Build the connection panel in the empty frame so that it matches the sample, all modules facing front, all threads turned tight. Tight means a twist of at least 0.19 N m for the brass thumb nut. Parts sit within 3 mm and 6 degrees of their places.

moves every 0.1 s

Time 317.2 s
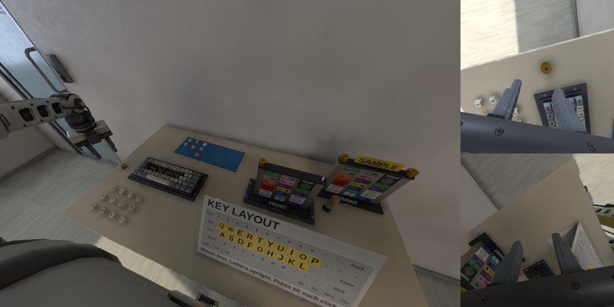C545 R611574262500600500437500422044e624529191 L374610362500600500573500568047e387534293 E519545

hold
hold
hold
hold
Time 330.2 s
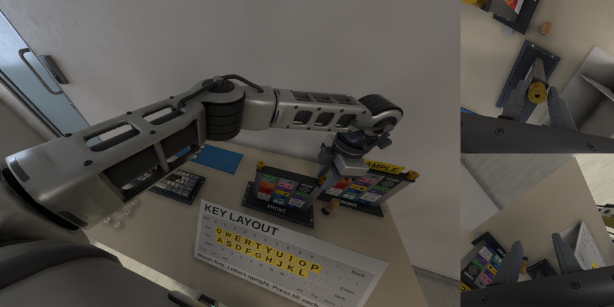C545 R611574262500600500437500422044e624529192 L566591315500600500503500400032e495531310 E519545

L500500500500443500500
L500500500500443500500
L500500500500443500500
L500500500500443500500
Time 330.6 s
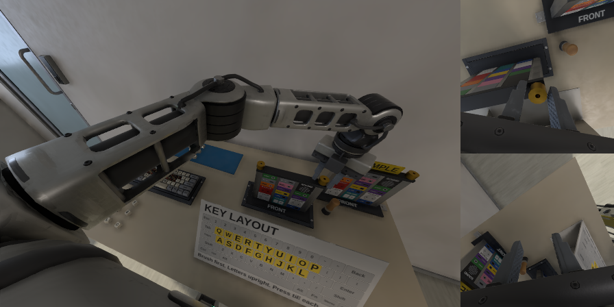C545 R611574262500600500437500422044e624529192 L566591315499600500577500436032e495530310 E519545

L500500500500442500500e500503500
L500500500500442500500
L500500500500443500500
L500499500500443500500
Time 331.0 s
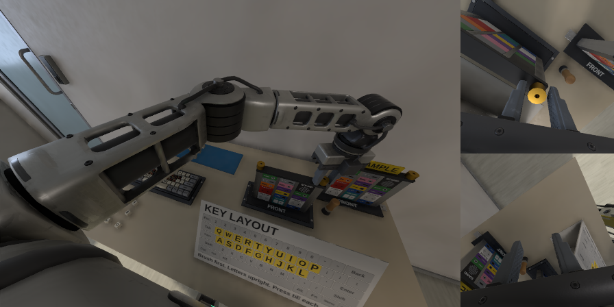C545 R611574262500600500437500422044e624529192 L566591315500600500599500515032e495531310 E519545

L500499500500443500500
L500500500500443500500
L500500500500443500500
L500500500500447500500
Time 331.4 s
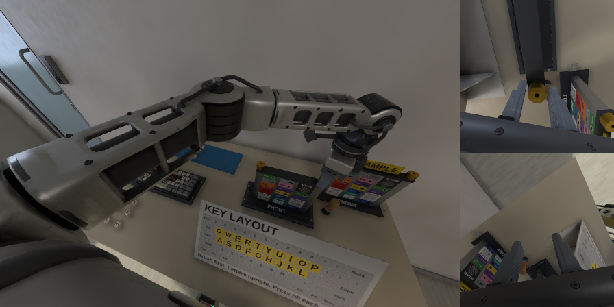C545 R611574262500600500437500422044e624529192 L566591315500600500554500584032e494531310 E519545

L500500500500466500500
L500500500500487500500
hold
hold
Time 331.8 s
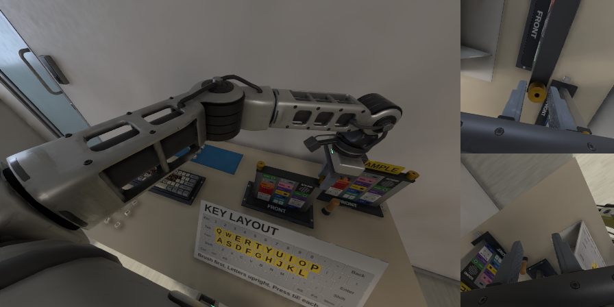C545 R611574262500600500437500423044e624529192 L566591315500600500526500597032e494531310 E519545

L500500500500524500468
L500500500500548500500
L500500500500557500500
L500500500500557500500
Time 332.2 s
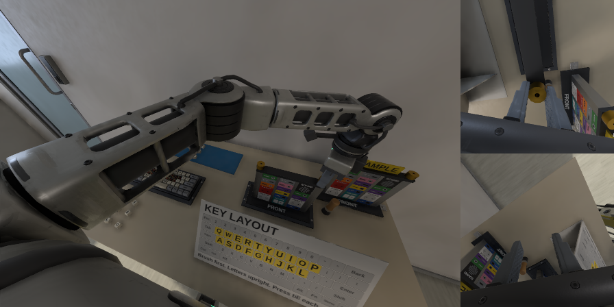C545 R611574262500600500437500423044e624529192 L566591315500600500573500568024e494531310 E519545

L500500500500557500500
L500500501500557500500
L500500501500557500500
L500500501501558500500
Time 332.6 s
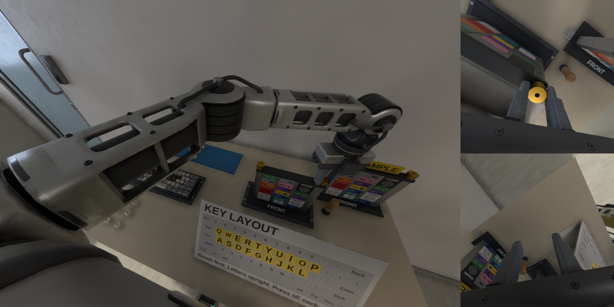C545 R611574262500600500437500422044e624529192 L566591315500600500600500501024e495531310 E519545

L500500501501558500500
L500500501500557500500
L500500501500557500500
L500500501500557500500
